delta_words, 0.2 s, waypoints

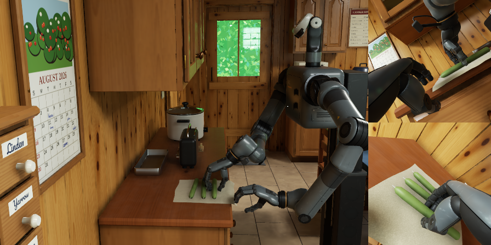R 117 596 1536, -11 99 5, -99 -11 5, 24, tips 17 27 123, 25 67 125, 6 66 125, -14 66 121. L 215 610 1400, -77 61 21, 61 79 -5, 48, tips 17 -15 124, 26 -79 125, 6 -79 125, -15 -79 121. Base. Camera 1519, 0 20 98, 100 2 0

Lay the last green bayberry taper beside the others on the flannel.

R down 1 open 9t500492501i500501500m500502500r500501500 L right 0 open 1t500500500i500500500m500499500r500500500
